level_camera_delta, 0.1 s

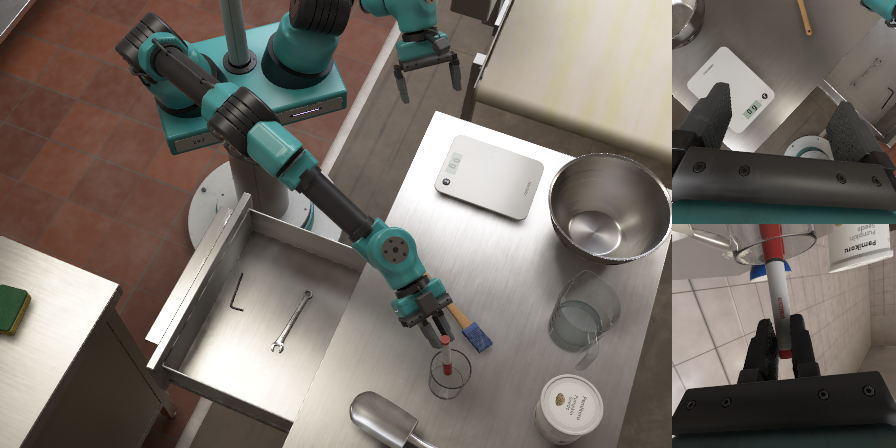R 193 1424 538, 49 43 -76, 85 -5 52, 16. L 184 1272 999, 22 74 -64, -97 11 -21, 94. Camera 1774, 0 88 48, 100 0 0

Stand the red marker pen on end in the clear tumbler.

R500523500500500500484
